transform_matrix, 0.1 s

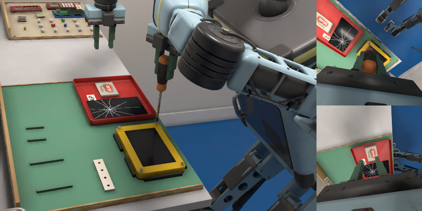R 417 -374 163, -2 -1 -100, -100 -1 2, 34. L 325 -107 200, -1 -1 -100, -47 88 0, 29. Base. Camera 758 813 708, -36 -78 -52, -93 35 13
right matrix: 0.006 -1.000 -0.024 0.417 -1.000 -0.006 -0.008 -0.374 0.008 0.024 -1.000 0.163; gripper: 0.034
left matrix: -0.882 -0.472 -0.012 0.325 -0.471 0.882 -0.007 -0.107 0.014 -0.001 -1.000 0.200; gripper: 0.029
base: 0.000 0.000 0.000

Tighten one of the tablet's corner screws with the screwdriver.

right matrix: 0.006 -1.000 -0.024 0.417 -1.000 -0.006 -0.009 -0.374 0.008 0.024 -1.000 0.162
left matrix: -0.563 -0.826 -0.008 0.325 -0.826 0.563 -0.012 -0.107 0.014 0.000 -1.000 0.200; gripper: 0.000
